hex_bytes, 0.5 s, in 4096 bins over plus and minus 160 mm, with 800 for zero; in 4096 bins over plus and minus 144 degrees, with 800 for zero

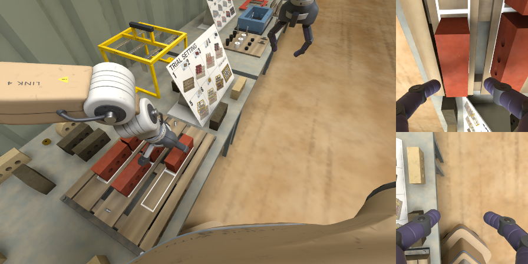R 285 280 542, 18 96 19, 85 -5 -53, 53, tips 0 -35 146, 0 35 147. L -79 463 295, 17 93 34, -89 0 46, 53, tips 0 35 146, 0 -34 147. Base. Camera 607, 0 80 60, 100 0 0

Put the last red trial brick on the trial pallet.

7FA7F87FA80080080095C800800800800800800A89D2670C7E37FC7B8947800800800800800800800800800
